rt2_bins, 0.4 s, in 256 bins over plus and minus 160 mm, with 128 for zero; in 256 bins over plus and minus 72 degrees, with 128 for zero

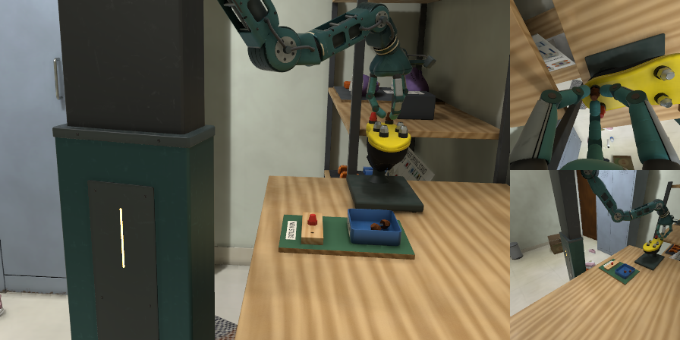R 486 -368 1015, 8 -7 -99, -83 55 -10, 19, tips 0 -18 152, 16 9 153, -16 9 153. Base. Camera -880 -432 1207, 93 28 -25, 29 -96 1

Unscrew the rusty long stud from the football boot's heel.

0 129 128 128 128 128 129 240 128 131 128 124 126 128 132 125 128 128 128 128
